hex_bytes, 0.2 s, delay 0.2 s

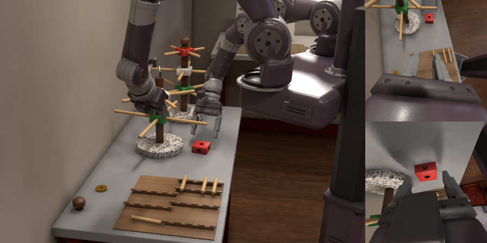R 90 709 1619, -17 86 -47, 94 0 -34, 76. L -65 491 1272, 25 73 64, 88 10 -46, 34. Base. Camera 763, 0 38 93, 100 -1 0

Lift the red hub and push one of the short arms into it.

8098038A5800800800304800800800800800800A42800800800
